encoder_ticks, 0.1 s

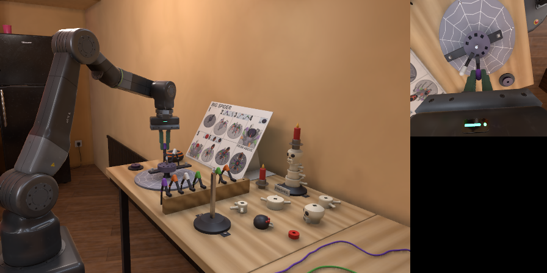R joints -26 32 73 0 75 -45, 558 170 116, 0 0 -100, -95 32 0, 12. Torso joints 360. Base. Camera 20 -908 427, 55 81 -22, 83 -56 2
1752,2414,2877,2047,2901,1531,12,360,0,0,2048

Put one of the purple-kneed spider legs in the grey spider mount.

1754,2415,2891,2053,2878,1527,0,360,0,0,2048
